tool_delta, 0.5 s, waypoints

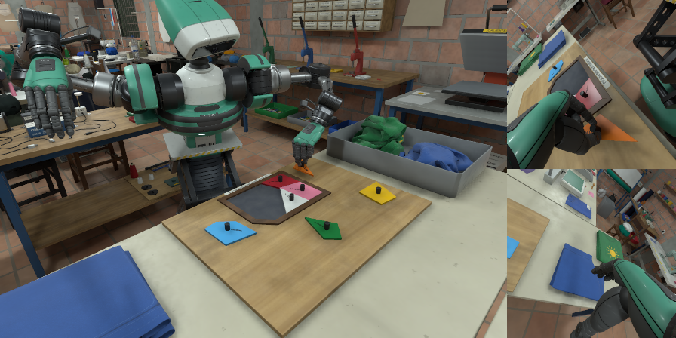R -406 197 650, 0 100 0, 38 0 -92, 96, tips 15 -12 123, 21 106 124, 4 106 125, -13 107 122, -28 104 102. L 152 459 969, 1 100 0, 79 -1 61, 2, tips 15 -33 124, 16 -58 126, 7 -44 70, -10 -40 62, -21 -39 56. Camera 511, -1 44 90, 100 3 0

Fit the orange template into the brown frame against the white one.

R500500500 L474442476500500505498t501492498i501508497m500500494r500500496l500499496
